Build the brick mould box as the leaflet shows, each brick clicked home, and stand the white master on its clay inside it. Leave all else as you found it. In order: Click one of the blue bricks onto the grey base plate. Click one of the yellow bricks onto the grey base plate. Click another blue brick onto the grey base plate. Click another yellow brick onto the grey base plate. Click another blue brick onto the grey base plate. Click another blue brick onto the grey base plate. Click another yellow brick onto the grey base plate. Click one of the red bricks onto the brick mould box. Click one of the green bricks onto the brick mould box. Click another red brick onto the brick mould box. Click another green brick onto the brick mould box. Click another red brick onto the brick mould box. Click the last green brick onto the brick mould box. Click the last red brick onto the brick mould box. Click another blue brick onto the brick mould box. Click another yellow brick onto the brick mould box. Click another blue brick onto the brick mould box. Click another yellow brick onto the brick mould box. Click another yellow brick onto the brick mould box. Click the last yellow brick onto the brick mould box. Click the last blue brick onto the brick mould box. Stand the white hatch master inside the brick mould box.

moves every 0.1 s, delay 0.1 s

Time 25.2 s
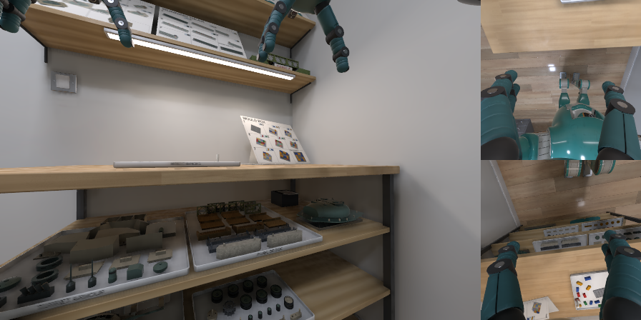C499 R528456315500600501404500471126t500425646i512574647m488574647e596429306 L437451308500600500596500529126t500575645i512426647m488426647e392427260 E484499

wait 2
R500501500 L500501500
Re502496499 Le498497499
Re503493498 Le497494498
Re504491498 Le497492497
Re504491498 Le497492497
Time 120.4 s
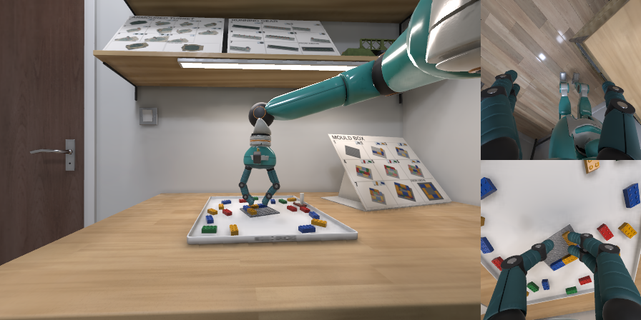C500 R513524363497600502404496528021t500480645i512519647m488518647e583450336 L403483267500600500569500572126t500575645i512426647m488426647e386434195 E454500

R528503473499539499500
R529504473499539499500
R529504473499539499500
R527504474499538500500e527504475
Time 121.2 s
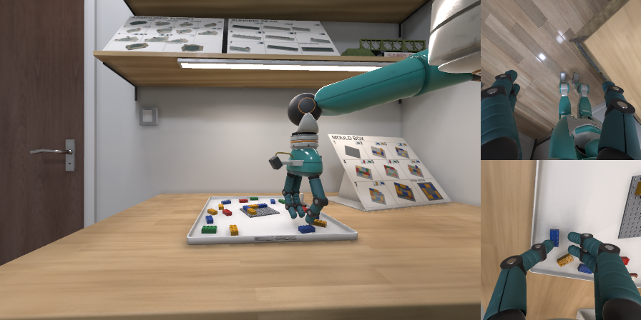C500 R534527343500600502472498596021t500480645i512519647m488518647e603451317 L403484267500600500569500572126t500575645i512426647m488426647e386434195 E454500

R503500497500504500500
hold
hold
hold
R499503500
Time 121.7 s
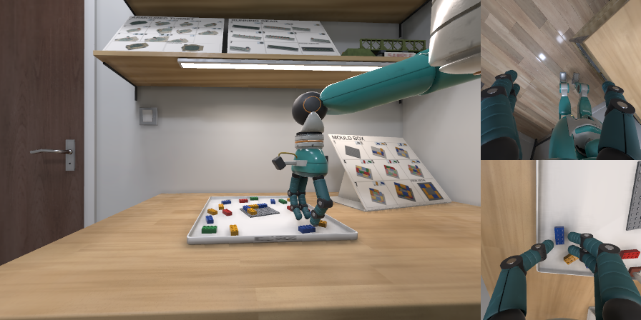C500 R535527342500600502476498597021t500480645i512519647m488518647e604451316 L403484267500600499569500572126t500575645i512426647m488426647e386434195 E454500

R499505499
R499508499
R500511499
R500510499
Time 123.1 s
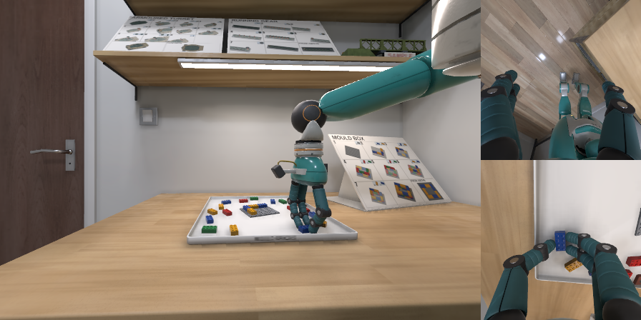C500 R535532342500600502476498597013t500484646i512514647m488514647e602451318 L403484267500600499569500572126t500575645i512426647m488426647e386434195 E454500

Rt500502499i500498499m500498499
Rt500506497i500496498m500496498
Rt500508497
Rt500508497i500495498m500495498
hold
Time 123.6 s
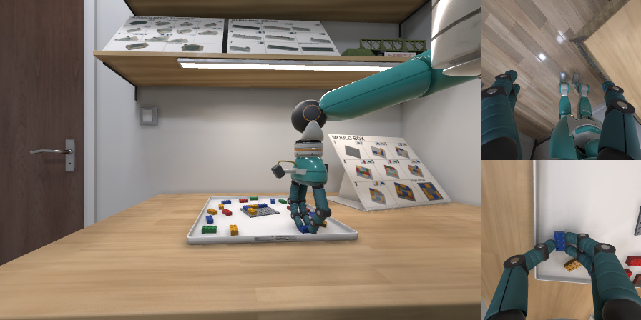C500 R535532342500600502476498597012t500484645i512514647m488513647e602450318 L403484267500600499569500572126t500575645i512426647m488426647e386434195 E454500

hold
hold
R500498500
R500495500
R500491501
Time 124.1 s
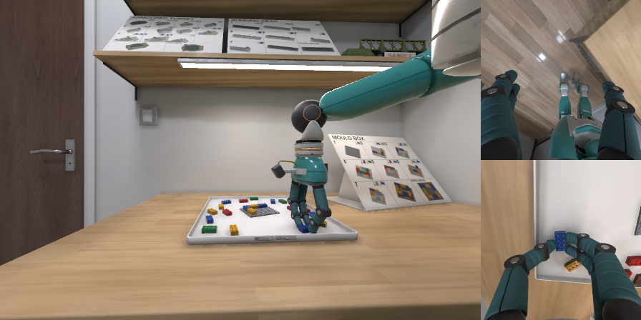C500 R535531342500600502476498597012t500485645i512513647m488513647e603450317 L403484267500600499569500572126t500575645i512426647m488426647e386434195 E454500

R499489502500502500500
R497491507500508500500
R494494513500515500500e494503509
R490498520500524500500e489503515
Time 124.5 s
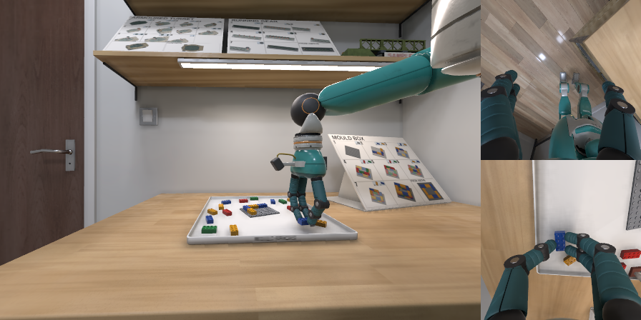C500 R534527344500600502484498599012t500485645i512513647m488513647e602451319 L403484267500600500569500572126t500575645i512426647m488426647e386434195 E454500

R488500527500531500500
R487501530500534500500
R487500530500535500500
R486500530500535500500
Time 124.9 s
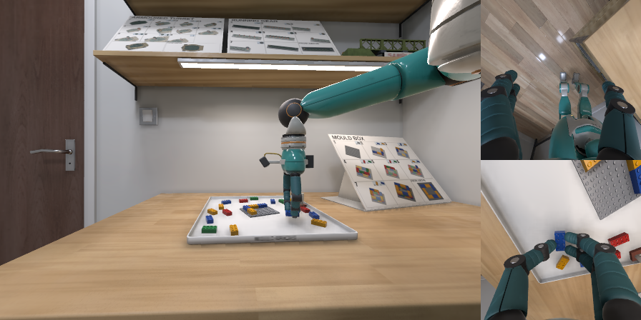C500 R529527356501600501530499595012t500485645i512513647m488513647e594450327 L403484267500600499569500572126t500575645i512426647m488426647e386434195 E454500

R486500531501535500500
R486501530501535500500
R487501529501534500500
R489500526501531500500
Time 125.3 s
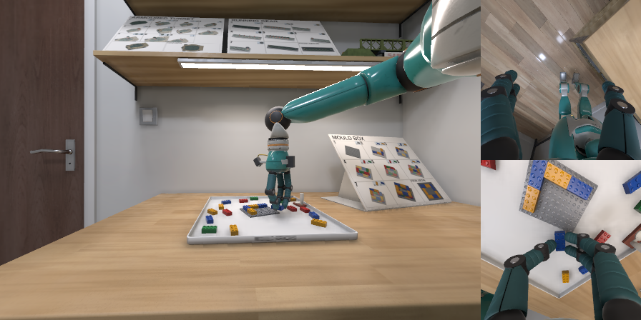C500 R522527369501600501574499567012t500485645i512513647m488513647e585451335 L403484267500600499569500572126t500575645i512426647m488426647e386434195 E454500

R491500522500525500500
R494501514500516500500
R497501507501508500500
R499500502
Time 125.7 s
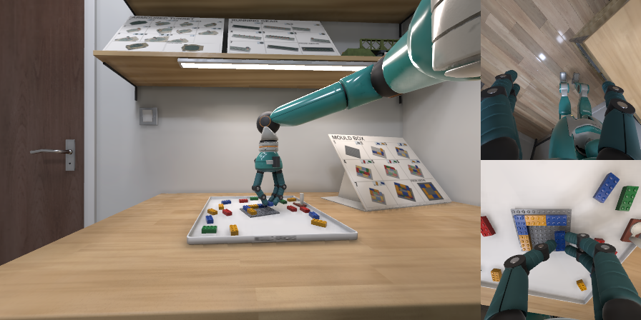C500 R519527377501600500592499540012t500485645i512513647m488513647e580451338 L403484267500600499569500572126t500575645i512426647m488426647e386434195 E454500

hold
R500500500500500500500
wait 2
R501500501
R502501502
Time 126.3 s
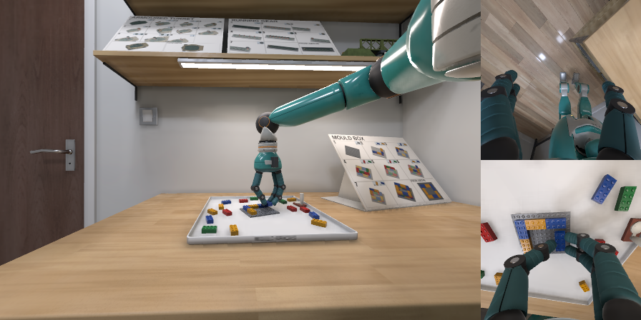C500 R519527377501600501592498539012t500485645i512513647m488513647e580451338 L403484267500600499569500572126t500575645i512426647m488426647e386434195 E454500

R502504501
R501506500
R500506500
R500505500
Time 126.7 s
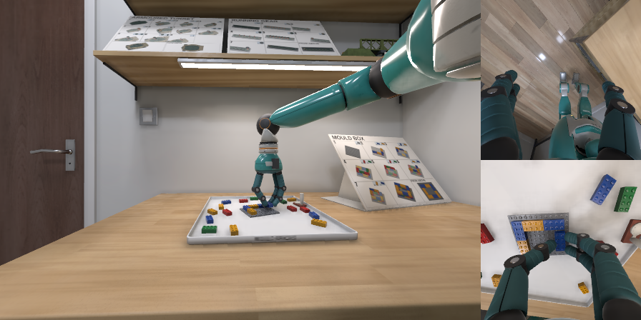C500 R519529378501600501592498539012t500485645i512513647m488513647e580451338 L403484267500600499569500572126t500575645i512426647m488426647e386434195 E454500

R500503500
hold
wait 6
R500499501t500505498
R500500502t500505499m500496499
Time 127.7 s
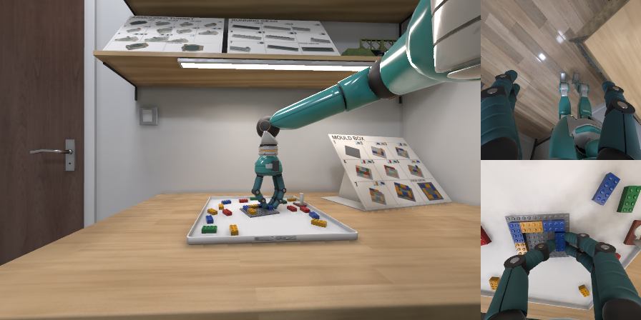C500 R519530378501600501592498539012t500485645i512513647m488513647e580452338 L403484267500600499569500572126t500575645i512426647m488426647e386434195 E454500

R500502501t500504499i500496499
R500504500m500497499
R500501500i500497499
R500498500
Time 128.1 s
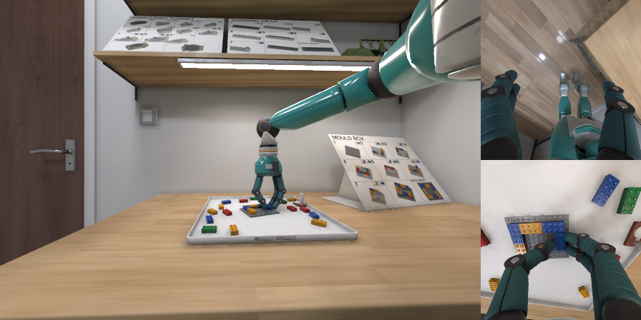C500 R519530378501600501592498539012t500484646i512513647m488513647e580452338 L403484267500600500569500572126t500575645i512426647m488426647e386434195 E454500

R499498500
Rt500504499
R499502499
R500503500
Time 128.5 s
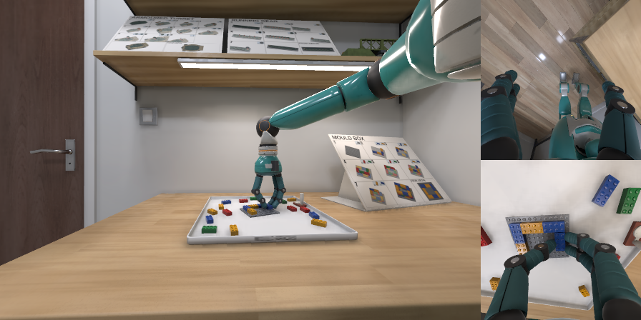C500 R519530378501600501592498539013t500484646i512513647m488513647e579452338 L403484267500600499569500572126t500575645i512426647m488426647e386434195 E454500

R500501500m500498499
R500498500
R499498499
R498500499
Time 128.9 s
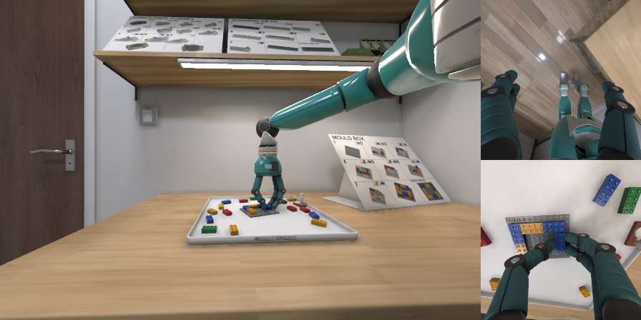C500 R519530378501600501592498539013t500484646i512513647m488514647e579452338 L403484267500600499569500572126t500575645i512426647m488426647e386434195 E454500

hold
hold
hold
Rt500502499i500499499m500499499
Rt500499500i500499500m500499500
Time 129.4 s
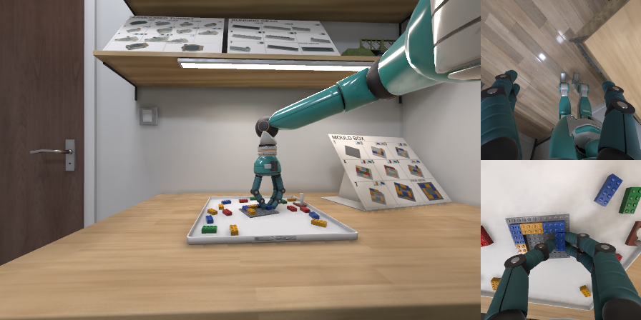C500 R519530378501600501592498539013t500484646i512513647m488514646e579452339 L403484267500600499569500572126t500575645i512426647m488426647e386434195 E454500

Rt500498500i500502500m500502500
Rt500497500i500503500m500503500
Rt500496500i500504500m500504500
Rt500497500i500504500
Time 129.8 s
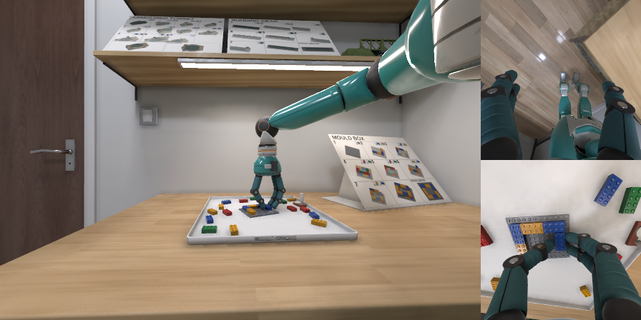C500 R519530378501600501592498539018t500481646i512516647m488516646e579452339 L403484267500600499569500572126t500575645i512426647m488426647e386434195 E454500

Rt500499500
hold
R500497500500499500500
R500491499500498499500
R498489498502495497500
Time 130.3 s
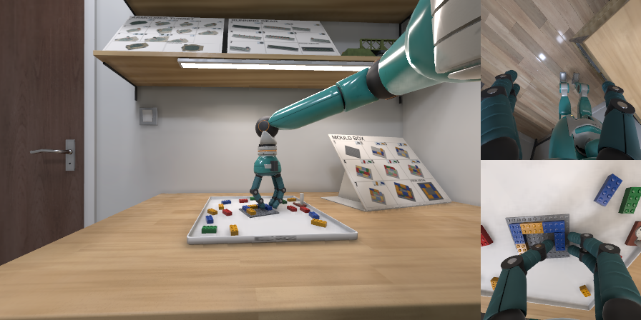C500 R519529378502600501592498540022t500480646i512519647m488518647e579451338 L403484267500600499569500572126t500575645i512426647m488426647e386434195 E454500

R496492498504490495500
R495496498503490495500
R497499499501495497500
hold
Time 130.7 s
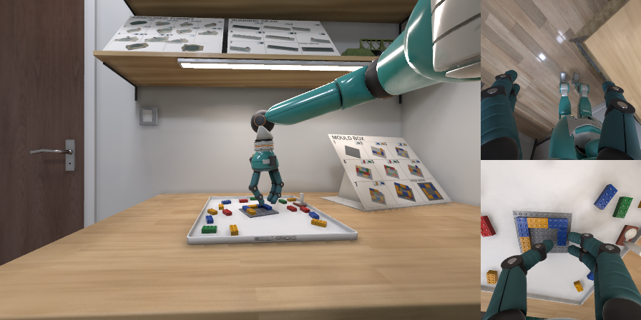C500 R517526377507600506586491550022t500480646i512519647m488518647e578451339 L403484267500600499569500572126t500575645i512426647m488426647e386434195 E454500

R501500500
R501500499500500500500
hold
R500500500
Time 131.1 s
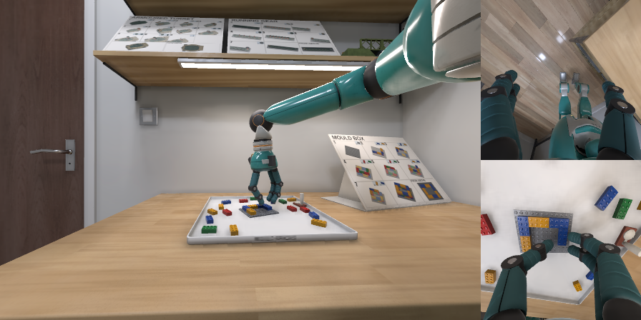C500 R517526377508600506586491550022t500480646i512519647m488518647e578451339 L403484267500600499569500572126t500575645i512426647m488426647e386434195 E454500

R498501499502494497500t500503499i500498500m500499500
R494503496505483491500t500510497i500493498m500494498e489497505
R494503495506482491500t500503499i500498499m500498499
R496502497505490497500t500509497i500493498m500493498
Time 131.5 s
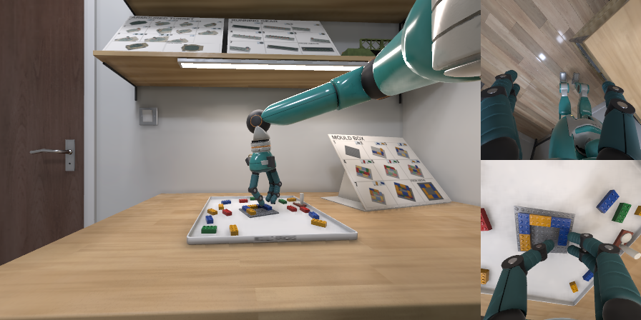C500 R516527376514598512576481562014t500485644i512515646m488516646e575451341 L403483267500600500569500572126t500575645i512426647m488426647e386434195 E454500

R501509499505497502500t500499501i500500501m500500501
R502517500507500506500t500503500i500498500m500499500
R502518500505501505500t500496502i500502501m500503501
R501517500499500500500m500502503
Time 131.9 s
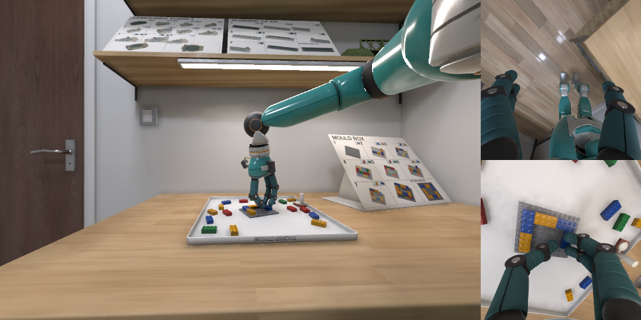C500 R516529376510597523574478563009t500487644i512512645m488513644e578451339 L403484267500600500570500572126t500575645i512426647m488426647e386434195 E454500

R501517501491500494500i500503502m500502504
R500517502484501488500m500502505
R500508501486500490500i500503503
R499491499495500499500i500503504m500503504
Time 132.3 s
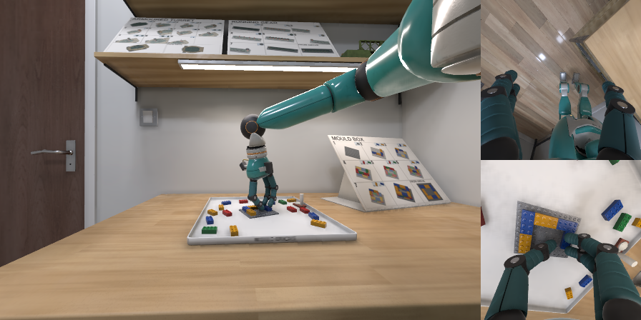C499 R515529376521597511572477566012t500484645i512514644m488513645e569452344 L403484267500600500569500572126t500575645i512426647m488426647e386434196 E454500

R504482499499500508500i500502504m500503503
R511482502496501516500i500500501m500501500
R512490502493501516500i500498499m500499498
hold
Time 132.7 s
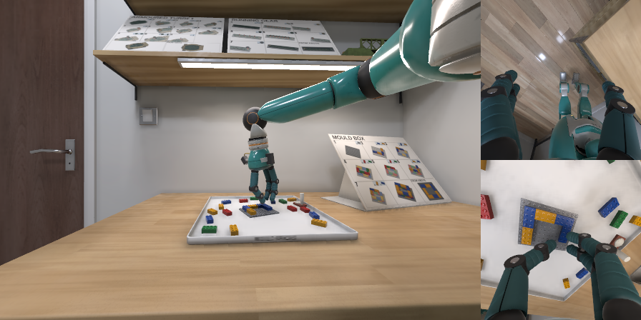C500 R518523376507600506574491566015t500484645i512516648m488516648e580450338 L403483267500600500569500572126t500575645i512426647m488426647e386434195 E454500

R501500501m500499499
hold
R500500500500500500500
R499500500500498500500t500496500i500504500m500504500
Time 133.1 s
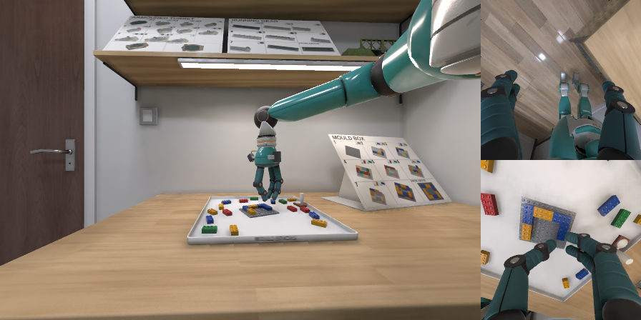C500 R519523376504600503575495567013t500484645i512515647m488515647e581450337 L403484267500600500569500572126t500575645i512426647m488426647e386434195 E454500

R497500502500496500500
R491500506500490500500
R483500510500481500500
R475500514499472501500
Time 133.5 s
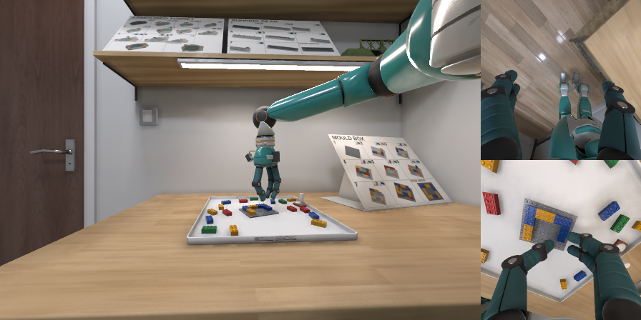C500 R516523378503600503566495575021t500481646i512518647m488518647e577451340 L403484267500600500569500572126t500575645i512426647m488426647e386434195 E454500

R470500518499465501500e472500513
R467501520500463500500
R466501520500462500500
R467504519499461500500
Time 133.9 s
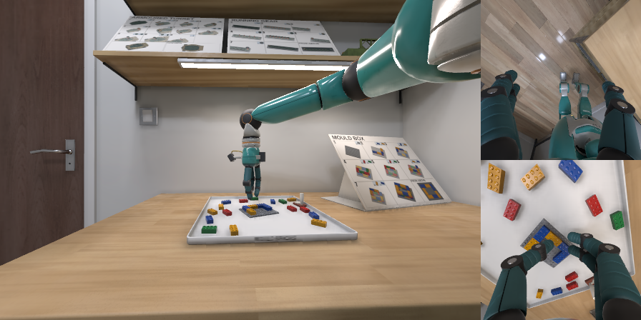C500 R502523385501600503521497598021t500480646i512518647m488519647e563452346 L403484267500600499569500572126t500575645i512426647m488426647e386434195 E454500

R467506520499461501500
R469508518500464500500
R473508516500469500500e466507506
R480506512500476500500
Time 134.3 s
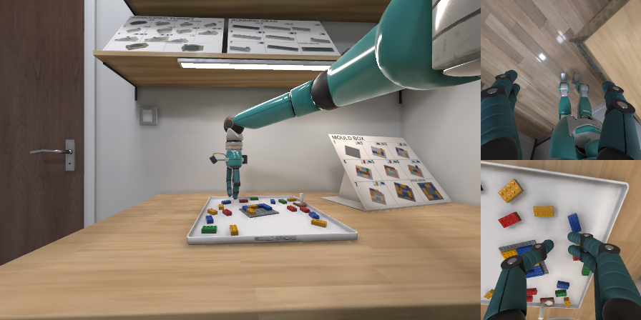C500 R489526393500600502466498594021t500480646i512518647m488519647e547456350 L403484267500600499569500572126t500575645i512426647m488426647e386434195 E454500

R488503507500486500500
R495501503500493500500
hold
hold
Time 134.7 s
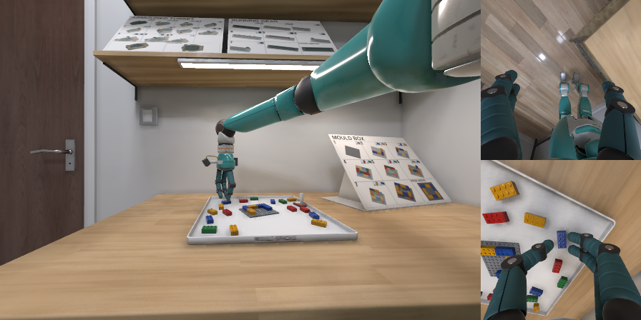C500 R484527396500600501448499586021t500480646i512518647m488519647e543457350 L403484267500600499570500572126t500575645i512426647m488426647e386434195 E454500

hold
R500505501
R500509502
R500509501
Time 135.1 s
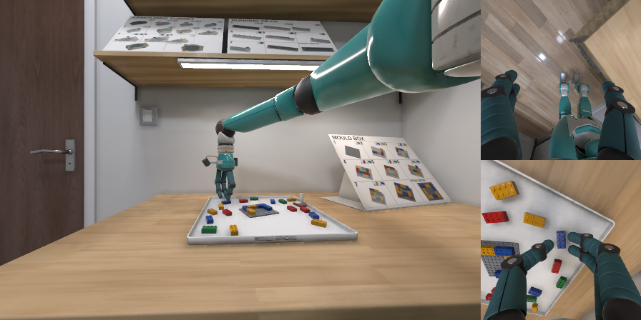C500 R484528396500600501449499586021t500480646i512518647m488519647e542458350 L403484267500600500569500572126t500575645i512426647m488426647e386434195 E454500

R500507500
R500506500
R500506500
R500504500
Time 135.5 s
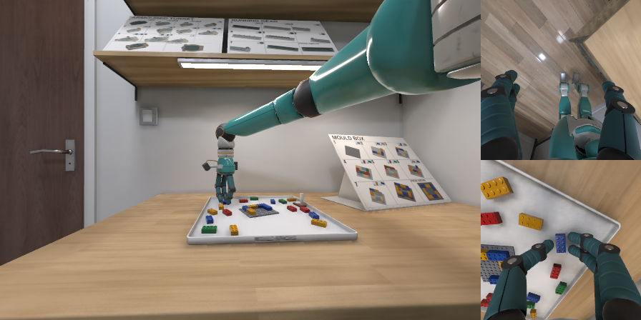C500 R484531397500600501449499586021t500480645i512518647m488519647e542459350 L403484267500600499569500572126t500575645i512426647m488426647e386434195 E454500

hold
hold
R500501500t500505500i500495500m500495500
R500500500
Ri500495500m500495500
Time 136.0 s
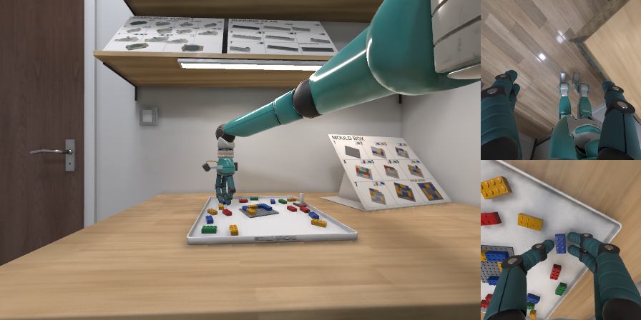C500 R484531397500600501449499586015t500483645i512516647m488516647e542459351 L403484267500600499569500572126t500575645i512426647m488426647e386434195 E454500

Rt500505500i500495500m500495500
R500500500t500501499i500499499m500499499
Rt500504498i500497498m500497498
Rt500507497i500495498m500495498
hold
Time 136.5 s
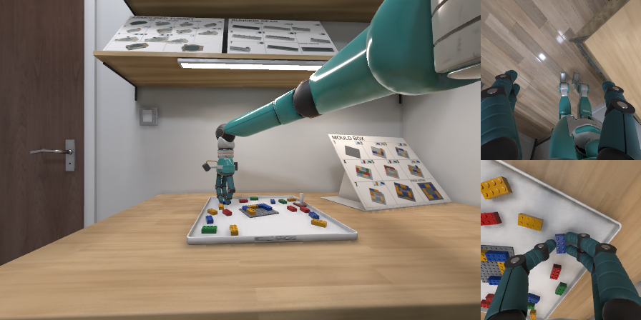C500 R484531397500600501449499586013t500484645i512514646m488514646e542459351 L403484267500600499569500572126t500575645i512426647m488426647e386434195 E454500

Rt500506498
hold
Ri500495498
hold
